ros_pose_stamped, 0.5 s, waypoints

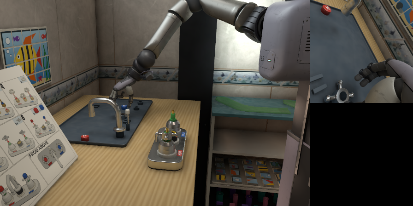R 537 -297 60, 0 0 -100, 100 9 0, 37, tips 13 14 104, 20 64 106, 5 64 105, -9 34 55. Base. Camera 544 784 396, -12 -95 -29, -99 12 1
pose: {position: {x: 0.5372, y: -0.2974, z: 0.0597}, orientation: {x: 0.675, y: 0.738, z: 0.001, w: 0.001}}
gripper: {position: 0.0373}
thumb: {thumb_x: 0.0126, thumb_y: 0.0141, thumb_z: 0.1043}
index: {index_x: 0.0201, index_y: 0.0639, index_z: 0.1058}
middle: {middle_x: 0.0049, middle_y: 0.0641, middle_z: 0.1049}
ring: {ring_x: -0.0088, ring_y: 0.0340, ring_z: 0.0552}
base: {forward: 0.0000, left: 0.0000, turn_left: 0.000}

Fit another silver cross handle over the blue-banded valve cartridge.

pose: {position: {x: 0.5367, y: -0.2982, z: 0.0246}, orientation: {x: 0.675, y: 0.738, z: 0.001, w: 0.001}}
thumb: {thumb_x: 0.0128, thumb_y: 0.0136, thumb_z: 0.1043}
index: {index_x: 0.0201, index_y: 0.0638, index_z: 0.1058}
middle: {middle_x: 0.0049, middle_y: 0.0642, middle_z: 0.1049}
ring: {ring_x: -0.0088, ring_y: 0.0340, ring_z: 0.0553}
base: {forward: 0.0001, left: 0.0000, turn_left: 0.000}
